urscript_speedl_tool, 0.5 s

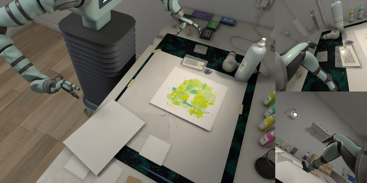R -262 634 508, 86 40 -32, 32 -91 -28, 61, tips 13 -11 103, 13 89 104, 5 36 62. L 278 662 949, 5 93 -37, -100 3 -7, 81, tips 13 31 89, 18 -110 90, 4 -111 91. Camera 776, -1 78 63, 100 1 0

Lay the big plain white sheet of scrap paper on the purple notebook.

halt
